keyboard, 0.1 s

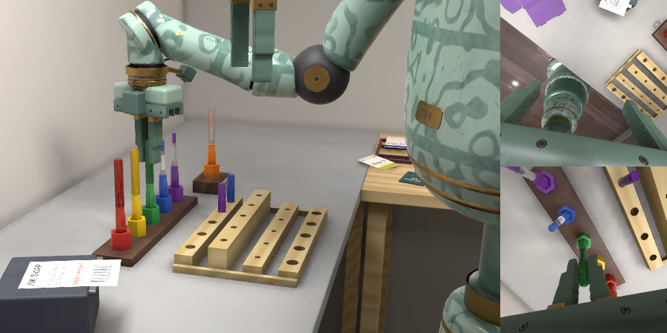R -165 303 1118, 0 100 -1, 85 -1 -53, 13. L 2 99 768, 0 100 0, -21 0 98, 110. Base. Camera 1238, 0 28 96, 100 -2 0

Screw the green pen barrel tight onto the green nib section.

R> a1 s1 e11 x5
